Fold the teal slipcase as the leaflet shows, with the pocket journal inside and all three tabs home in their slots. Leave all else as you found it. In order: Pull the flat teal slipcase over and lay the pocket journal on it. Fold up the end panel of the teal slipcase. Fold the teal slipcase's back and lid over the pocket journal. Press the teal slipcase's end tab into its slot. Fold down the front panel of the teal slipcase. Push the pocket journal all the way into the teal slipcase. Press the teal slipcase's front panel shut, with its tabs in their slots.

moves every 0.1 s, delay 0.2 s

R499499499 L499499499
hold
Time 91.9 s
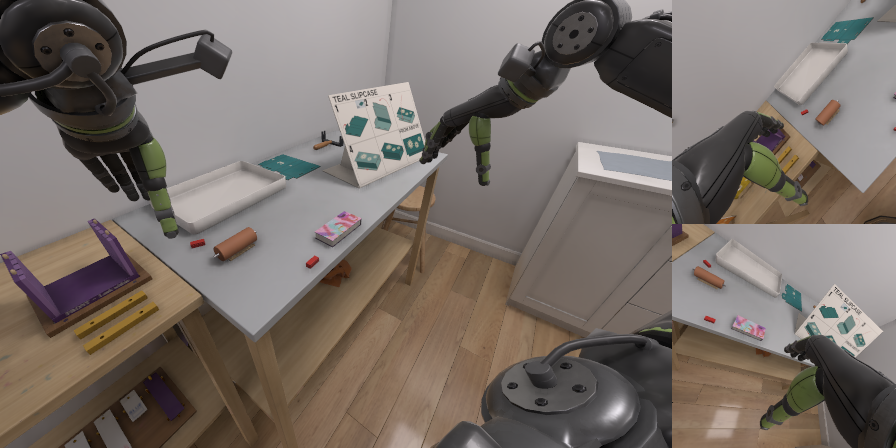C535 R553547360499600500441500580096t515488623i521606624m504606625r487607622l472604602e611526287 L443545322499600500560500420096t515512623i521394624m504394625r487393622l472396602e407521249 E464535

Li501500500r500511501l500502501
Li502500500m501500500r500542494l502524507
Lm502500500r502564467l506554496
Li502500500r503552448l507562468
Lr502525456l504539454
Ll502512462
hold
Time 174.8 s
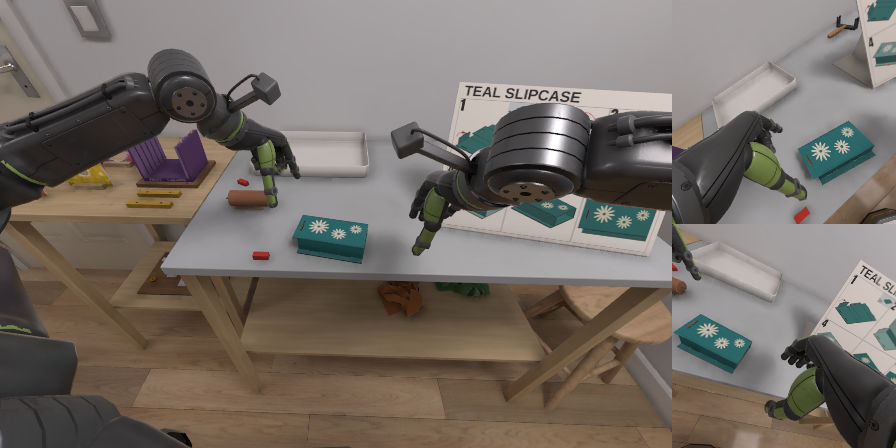C541 R535572328480598505521500598068t516505624i521588625m504588625r488590622l473590609e605517261 L477568355526596488472496404064t515507625i515400626m506456574r490460566l478460559e393544302 E521541

hold
L500499498
L500499497
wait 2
L501498499
hold
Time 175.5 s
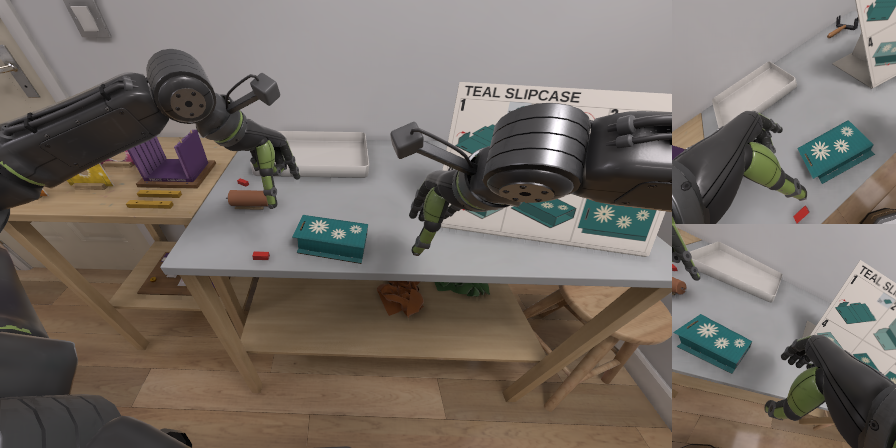C541 R534572328480598505521500598068t516505624i521588625m504588625r488590622l473590609e605517261 L477568354526596488472496404064t515507625i515400626m506456574r490460566l478460559e393544302 E521541

hold
R501499499
hold
hold
hold
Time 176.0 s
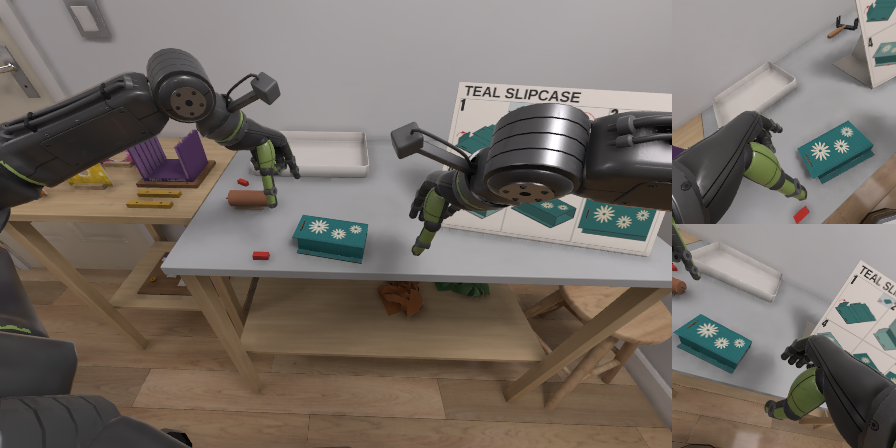C541 R535572328480598505521500598068t516505624i521588625m504588625r488590622l473590609e605517261 L477568354526596488472496404064t515507625i515400626m506456574r490460566l478460559e393544302 E521541

hold
hold
hold
hold
hold
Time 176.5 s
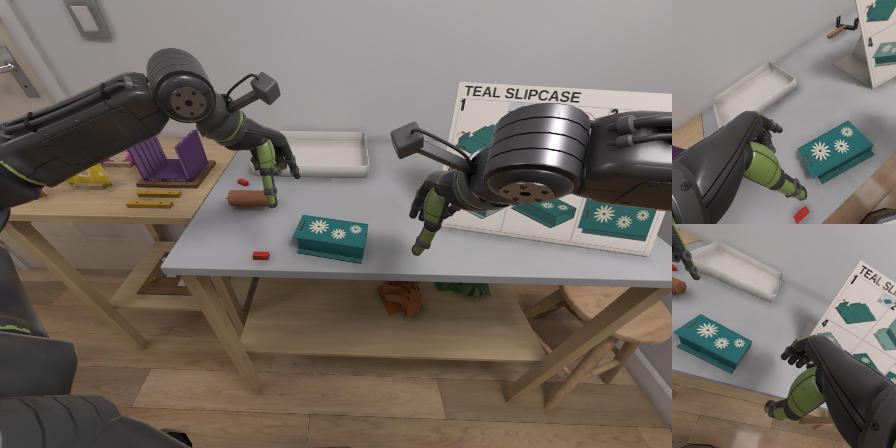C541 R535572328480598505521500598068t516505624i521588625m504588625r488590622l473590609e605517261 L477568354526596488472496404064t515507625i515400626m506456574r490460566l478460559e393544302 E521541

done
